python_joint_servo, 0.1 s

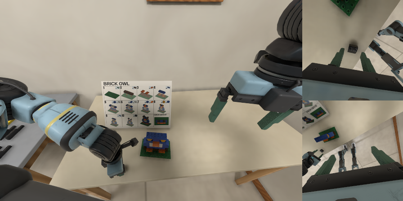R joints 123 39 -63 116 -70 115 -97, 397 -171 359, 0 0 -100, 0 -100 0, 110. L joints 121 43 -124 138 69 -67 38, 315 179 53, 1 0 -100, -87 -50 -1, 50. Torso joints 411. Base. Camera 194 16 566, 74 15 -65, 19 -98 0
right.servo_j([2.146, 0.677, -1.105, 2.024, -1.226, 2.004, -1.698])
right.gripper.move(0.110)
left.servo_j([2.114, 0.750, -2.156, 2.402, 1.197, -1.174, 0.659])
left.gripper.move(0.050)
torso.move(0.411)
base.move(0.000, 0.000, 0.000)

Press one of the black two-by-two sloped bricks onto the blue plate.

left.servo_j([2.078, 0.745, -2.170, 2.381, 1.156, -1.161, 0.662])
